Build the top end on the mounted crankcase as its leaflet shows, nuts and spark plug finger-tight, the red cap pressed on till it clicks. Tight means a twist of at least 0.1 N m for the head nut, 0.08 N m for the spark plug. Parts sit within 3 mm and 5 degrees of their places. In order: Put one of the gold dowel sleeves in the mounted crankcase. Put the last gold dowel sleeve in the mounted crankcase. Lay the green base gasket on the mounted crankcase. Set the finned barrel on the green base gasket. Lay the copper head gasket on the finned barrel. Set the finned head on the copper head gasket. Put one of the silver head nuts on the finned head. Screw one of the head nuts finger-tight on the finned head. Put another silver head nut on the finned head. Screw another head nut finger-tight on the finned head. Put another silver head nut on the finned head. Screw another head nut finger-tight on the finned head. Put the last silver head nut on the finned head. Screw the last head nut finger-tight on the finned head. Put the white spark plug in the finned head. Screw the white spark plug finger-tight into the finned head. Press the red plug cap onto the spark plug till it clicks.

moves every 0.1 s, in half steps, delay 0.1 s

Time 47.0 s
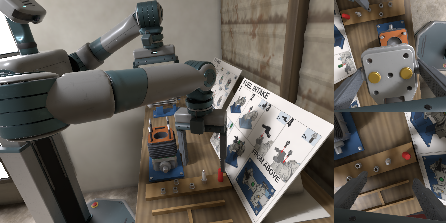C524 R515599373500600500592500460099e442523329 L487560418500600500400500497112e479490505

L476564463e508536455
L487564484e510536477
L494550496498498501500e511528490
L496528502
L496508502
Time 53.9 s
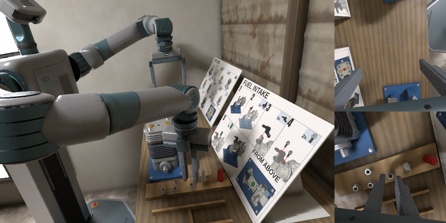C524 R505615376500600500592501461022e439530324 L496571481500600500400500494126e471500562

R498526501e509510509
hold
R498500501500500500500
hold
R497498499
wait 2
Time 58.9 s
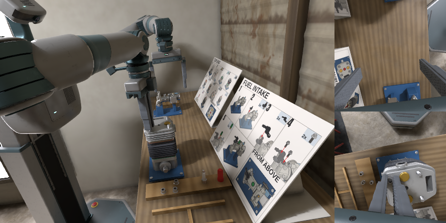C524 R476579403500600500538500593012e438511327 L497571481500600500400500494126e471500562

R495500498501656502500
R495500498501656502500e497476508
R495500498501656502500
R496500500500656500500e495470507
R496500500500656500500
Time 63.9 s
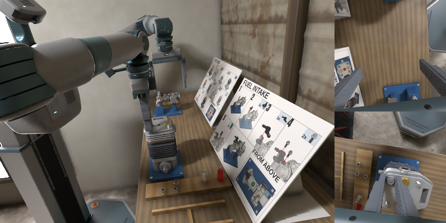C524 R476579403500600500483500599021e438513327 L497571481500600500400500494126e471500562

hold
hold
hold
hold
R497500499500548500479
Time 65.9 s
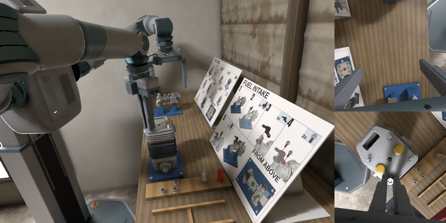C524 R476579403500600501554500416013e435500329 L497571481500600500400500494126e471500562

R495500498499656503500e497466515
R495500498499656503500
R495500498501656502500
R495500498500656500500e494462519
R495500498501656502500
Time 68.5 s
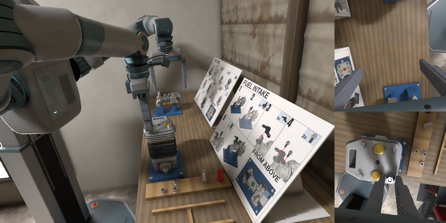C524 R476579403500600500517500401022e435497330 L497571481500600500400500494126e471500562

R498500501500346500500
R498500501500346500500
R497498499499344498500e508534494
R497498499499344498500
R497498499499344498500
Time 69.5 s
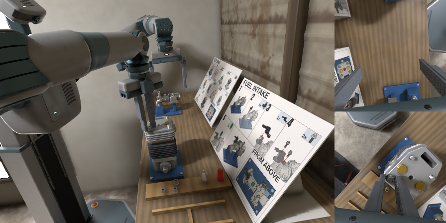C524 R476579403500600500571500570022e437509327 L497571481500600500400500494126e471500562

R498498501499344498500
R497498499499354498500e507524501
R497498499499394498500
R497498499500440500500
hold
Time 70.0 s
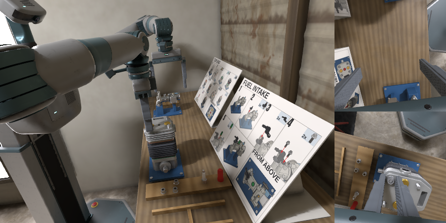C524 R476579403500600500477500597021e438514326 L497571481500600500400500494126e471500562

hold
hold
hold
R498498501500548500479
R498498501500598500500
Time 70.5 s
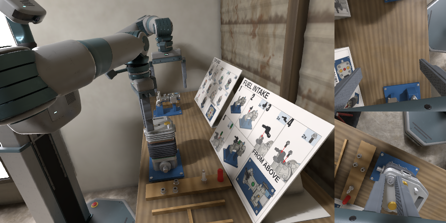C524 R476579403500600500467500595021e438514326 L497571481500600500400500494126e471500562

R498498501500636500500e498478505
R499498498500652500500
R498498496500654500500
R498498496500656500500e496474505
R498498496500656500500
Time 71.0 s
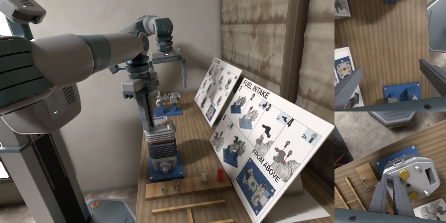C524 R476579403500600500557500582012e438511327 L496571481500600500400500494126e471500562

R498498496500656500500
R498498496500656500500e496474506
R496498497500656500500
R496498497500656500500e495468507
R495498496500656500500
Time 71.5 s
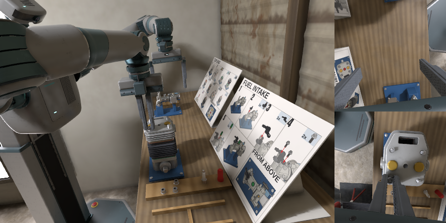C524 R476579404500600500599500487012e437505328 L497571481500600500400500494126e471500562

R495498496501656502500e493468508
R495498496501656502500
R494498496501656502500
R495498498500656500500e496466513
R495498498498656501500
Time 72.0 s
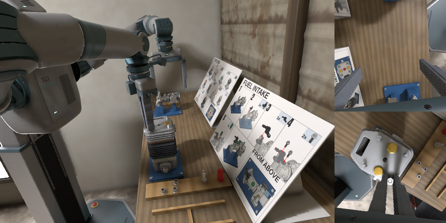C524 R476579403500600501535500406012e435499329 L497571481500600500400500494126e471500562

R495498498499656503500
R495498498501656502500e496464518
R495498498501654502500
R495498498501654502500
R495498498501656502500e494460523
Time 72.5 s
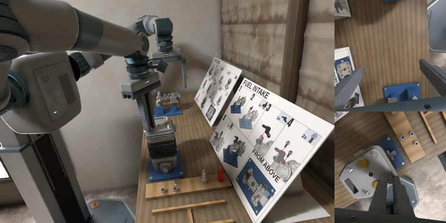C524 R476579403501600500433500426012e434491332 L497571481500600500400500494126e471500562

R496498500501656502500
R496498500501648502500
R496498500498608501500
hold
hold
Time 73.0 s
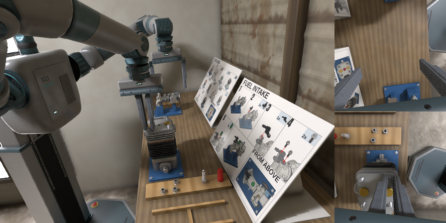C524 R476579403500600500401500513012e432483336 L496571481500600500400500494126e471500562

R496498500500506500500
hold
hold
hold
R496498500500452500515
R496498500500402500509e509530486
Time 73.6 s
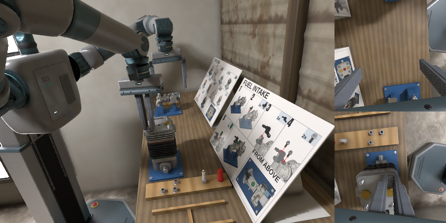C524 R476579403500600499402500519012e432482336 L497571481500600500400500494126e471500562

R497498499500362500500
R499500498500350500500
R499500498500346500500
R498500501500346500500e511542483
R498498501499344498500
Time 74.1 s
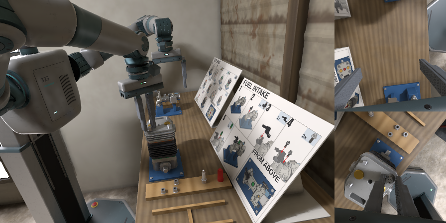C524 R476579403500600500420500440021e433489333 L497571481500600500400500494126e471500562

R498498501499344498500
R497498499499344498500
R497498499500344500500e510538488
R497498499500346500500
R497498499500346500500
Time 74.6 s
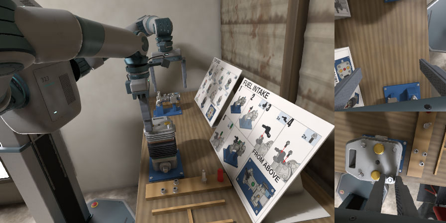C524 R476579403500600500517500401021e435497330 L496571481500600500400500494126e471500562

R498500501500344500500e510536493
R497500499500344500500
R498500501500344500500
R499498498499344498500e507530496
R499498498499344498500
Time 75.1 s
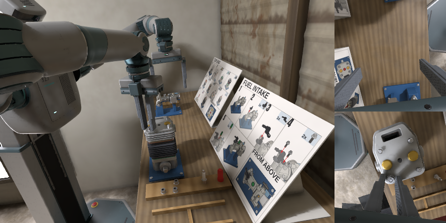C524 R476579403500600500595500469021e436504328 L497571481500600500400500494126e471500562

R497498499499344498500
R496498500500346500500e508528498
R498500501498346501500
R498498501497344499500
R498500501499344498500e510528502
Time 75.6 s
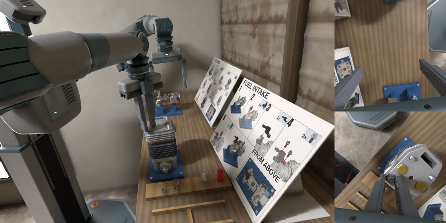C524 R476579403500600500571500570021e437509327 L497571481500600500400500494126e471500562

R497498499500344500500
R497498499500352500500
R497498499500392500500e505516502
hold
hold
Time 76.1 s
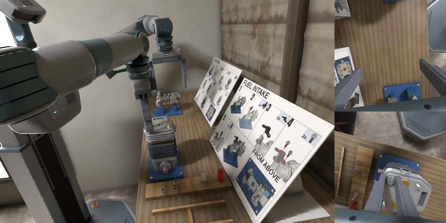C524 R476579403500600500476500597021e439514326 L497571481500600500400500494126e471500562

hold
hold
hold
R498498501500548500479
R498498501500596500500
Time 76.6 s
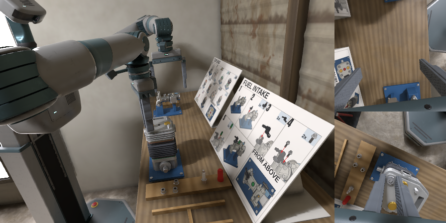C524 R476579403500600500468500595021e439514326 L497571481500600500400500494126e471500562

R498498501500636500500e497480504
R499498498500650500500
R498498496500654500500
R498498496500656500500e496476505
R498498496500656500500
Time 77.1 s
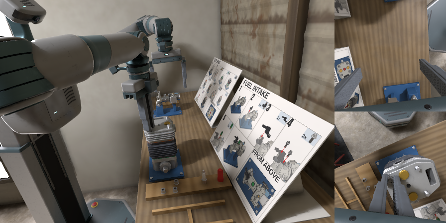C524 R476579403500600500557500582013e438511327 L496571481500600500400500494126e471500562

R498498496500656500500e494468505
R496498497500656500500
R496498497500656500500
R496498497500656500500
R496498497501656502500e495472507
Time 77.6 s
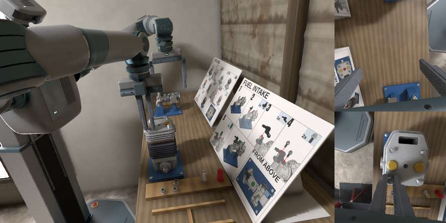C524 R476579404500600500599500488013e437505328 L497571481500600500400500494126e471500562

R495498496501656502500
R495498496501656502500
R495498496500656500500e495468512
R495498498498656501500
R495498498499656503500
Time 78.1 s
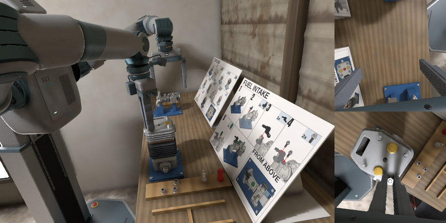C524 R476579403500600501535500406013e435499329 L497571481500600500400500494126e471500562

R495498498501656502500e497466515
R495498498501656502500
R495498498500656500500e494460519
R495498498501656502500
R496498500501656502500e494458523
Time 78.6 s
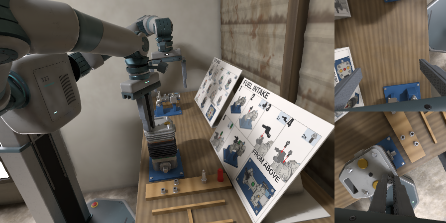C524 R476579403501600500433501426013e434492331 L497571481500600500400500494126e471500562

R496498500501656502500
R496498500501648502500
R496498500499606503500
R496498500498560501500
hold
